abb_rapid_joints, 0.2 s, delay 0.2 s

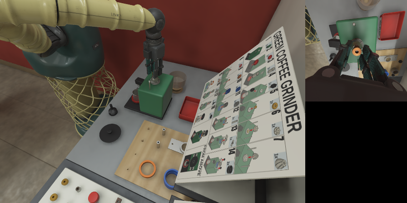R joints 136 38 49 115 -60 -69 -8, 647 -144 1017, 0 0 -100, 92 -40 0, 31. Torso joints 559. Camera 879 -715 1491, -26 61 -75, 93 37 -2
MoveAbsJ [136.1,37.9,49.3,115.2,-60.3,-69.4,-7.5], vmax, fine, tool0;
g_MoveTo 31.1;
Set_torso [558.7];

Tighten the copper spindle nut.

MoveAbsJ [130.8,40.8,56.1,115.0,-64.0,-74.1,-52.1], vmax, fine, tool0;
